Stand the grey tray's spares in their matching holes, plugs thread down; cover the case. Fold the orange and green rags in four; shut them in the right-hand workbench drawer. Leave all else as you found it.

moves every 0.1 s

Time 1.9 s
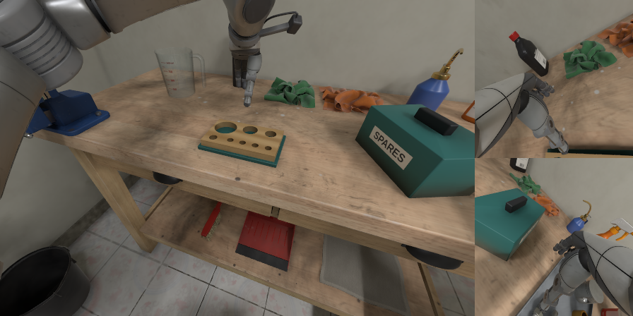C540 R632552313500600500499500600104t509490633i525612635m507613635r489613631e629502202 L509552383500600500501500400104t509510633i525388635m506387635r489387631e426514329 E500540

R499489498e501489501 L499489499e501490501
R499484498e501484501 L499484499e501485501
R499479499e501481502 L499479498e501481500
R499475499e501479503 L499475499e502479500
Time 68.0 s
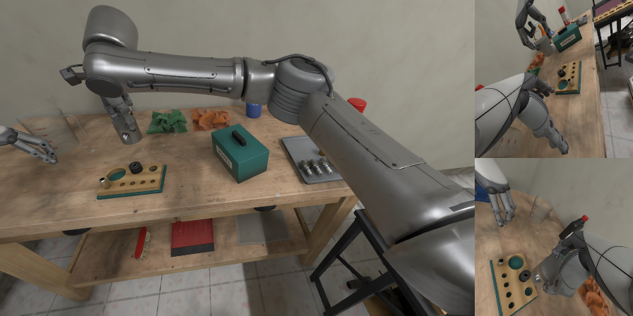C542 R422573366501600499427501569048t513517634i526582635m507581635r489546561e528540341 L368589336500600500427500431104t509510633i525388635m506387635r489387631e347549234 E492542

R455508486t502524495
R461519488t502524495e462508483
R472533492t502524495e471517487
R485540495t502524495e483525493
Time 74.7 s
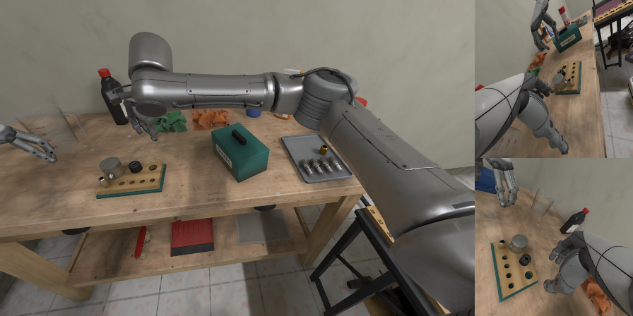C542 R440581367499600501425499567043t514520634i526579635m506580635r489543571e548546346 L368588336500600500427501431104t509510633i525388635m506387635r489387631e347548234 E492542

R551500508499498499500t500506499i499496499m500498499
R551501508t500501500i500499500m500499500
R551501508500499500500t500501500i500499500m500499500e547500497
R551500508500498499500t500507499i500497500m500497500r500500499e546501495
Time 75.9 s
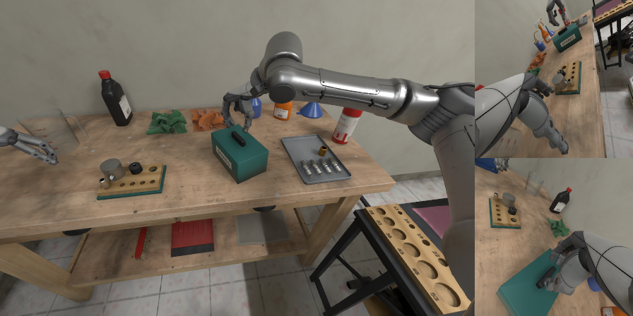C542 R504583379499600500421499562038t514524634i526578635m507578635r489543572e607549334 L367589336500600500427501431104t509510633i525388635m506387635r489387631e346549234 E492542

R549499508500498499500
R550500508
R550499508499499500500
R550499508499498500500
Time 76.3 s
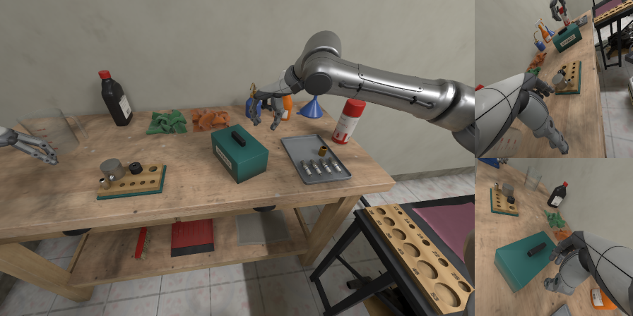C542 R525583383500600500420500560038t514524634i526578635m507578635r489543572e621548324 L367589336500600500427501431104t509510633i525388635m506387635r489387631e346549234 E492542

R550499508e524493477
R549499508500499500500e521493478
R549499507500499499500e518495480
R550499508500499499500e515495482
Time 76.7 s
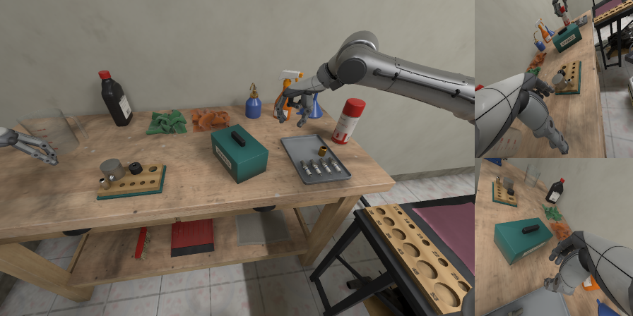C542 R546583387500600500419500558038t514524634i526578635m507578635r489543572e631546314 L367589336500600500427501431104t509510633i525388635m506387635r489387631e346549234 E492542

R550499508500499500500
R549501508500499500500
R549503508500499499500
R546511507500499499500
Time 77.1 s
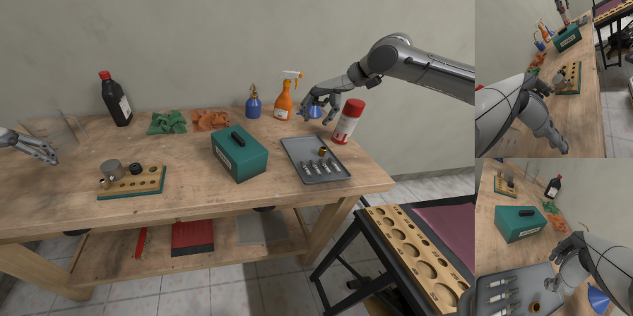C542 R567584391500600500418500557038t514524634i526578635m507578635r489543572e637544306 L367589336500600500427501431104t509510633i525388635m506387635r489387631e346549234 E492542

R540521506500499500500
R529534504500499500500
R517542502
R508542500e500513502
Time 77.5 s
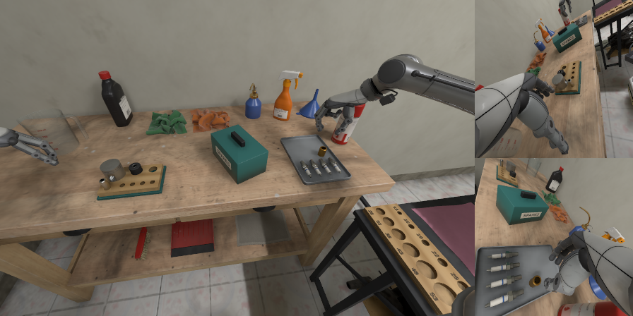C542 R580597393500600500417500555038t514524634i526578635m507578635r489543572e640549302 L367589336500600500427500431104t509510633i525388635m506387635r489387631e346549234 E492542

R502537499
R500531499
R500526499
R500519499
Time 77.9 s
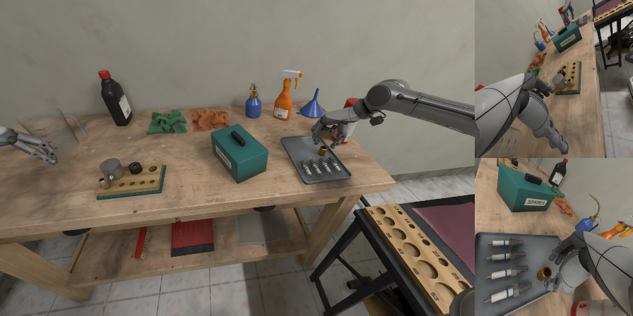C542 R581611393500600500417500555038t514524634i526578635m507578635r489543572e640553302 L367589336500600500427500431104t509510633i525388635m506387635r489387631e346549234 E492542

R500513499
R500506498
hold
hold
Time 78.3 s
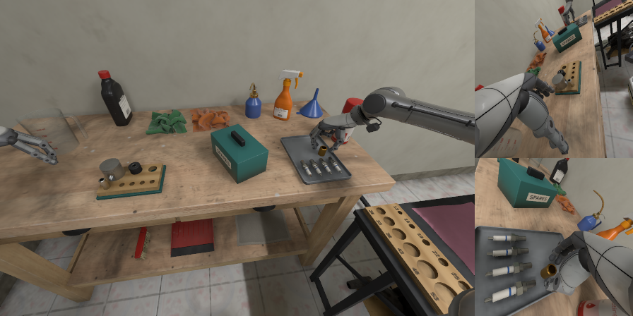C542 R581615393500600500417500555038t514524634i526578635m507578635r489543572e640555302 L367589336500600500427500431104t509510633i525388635m506387635r489387631e346549234 E492542

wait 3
R500500499
hold
hold
R500499499
hold
Rt500501500i500499500m500499500
Rt501504500i500495500m500496500
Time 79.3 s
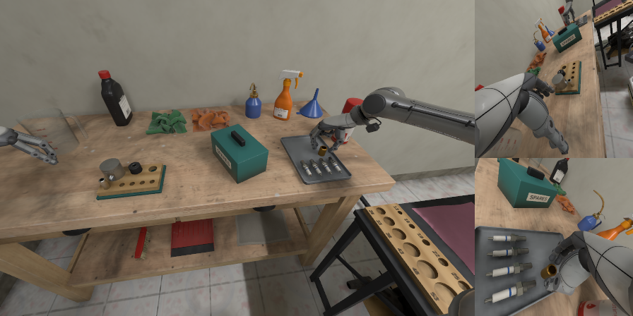C542 R581615393500600500417500555038t514524634i526578635m507578635r489543572e640555302 L367589336500600500427500431104t509510633i525388635m506387635r489387631e346549234 E492542

hold
Rt501504500i500495500m500496500
Rt500503500i500495500m500496500
Rt500503500i500495500m500496500
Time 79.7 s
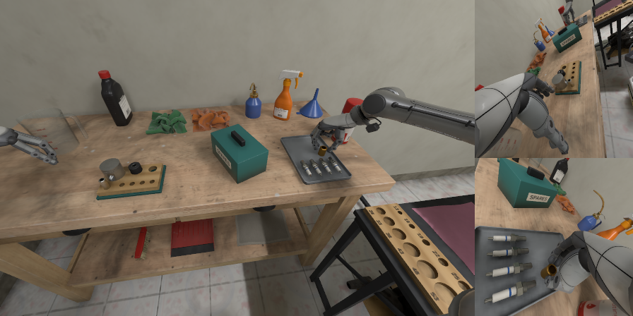C542 R581615393500600500417500555027t515529634i526571635m507573635r489543572e640555302 L367589336500600500427500431104t509510633i525388635m506387635r489387631e346549234 E492542

Rt500503500i500495500m500496500
Rt501503500i500495500m500496500
Rt501504500i500495500m500496500
Rt500499500i499500500m500496500
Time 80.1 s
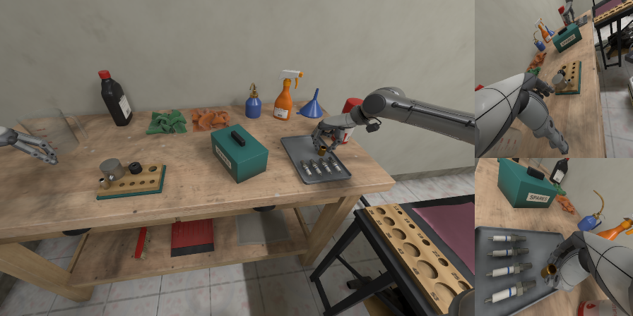C542 R581615393500600500417500555022t515530634i526567636m507568635r489543572e640555302 L367589336500600500427500431104t509510633i525388635m506387635r489387631e346549234 E492542

Ri500501500m500496500
Rm500495500
Rt501506499i500496499m500499499
Rt501513497i499493498m500498498r500500497
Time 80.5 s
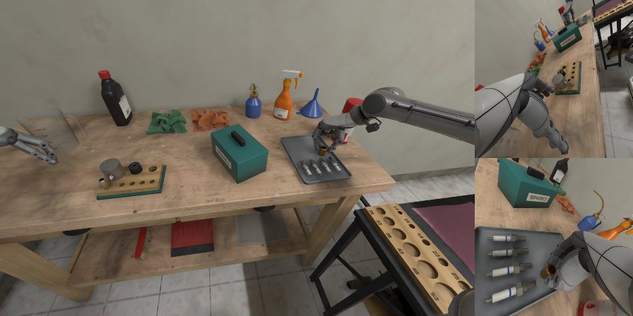C542 R581615393500600500417500555020t515530634i526567635m507565635r489543572e640555302 L367589336500600500427500431104t509510633i525388635m506387635r489387631e346549234 E492542

Rt501512498
Rt501512497i499494498m500497498r500500497
Rt501513497i499492498m500495499r500500497
Rt501513496m500495498r500500497
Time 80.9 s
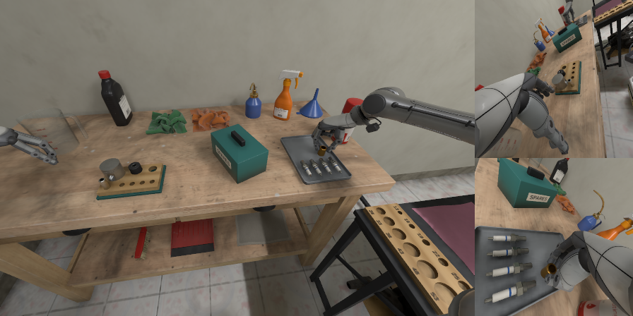C542 R581615393500600500417500555018t515532634i526567636m507566635r489543567e640555302 L367589336500600500427500431104t509510633i525388635m506387635r489387631e346549234 E492542

Rt501513496r500500497
R500497499t501513496r500500497
R500488499t501513496r500501497
R500477499t501513497r500501497
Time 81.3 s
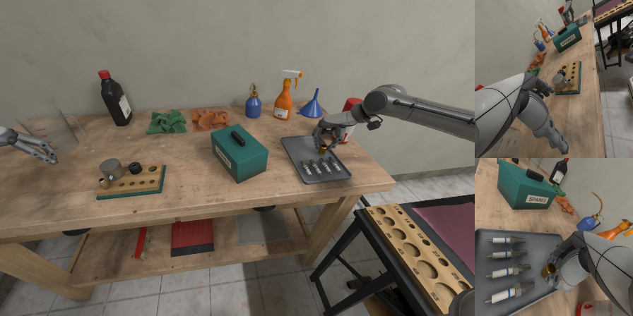C542 R580612393500600500417500555018t516532634i526567636m507565635r489544564e640554302 L367589336500600500427500431104t509510633i525388635m506387635r489387631e346549234 E492542

R500464499t501513497i498491497r500501497
R500453499t501514496r500501498
R498449499t501516496i498490497m499494498
R495449498t501518494i498489496m499493497r500501499e496482504
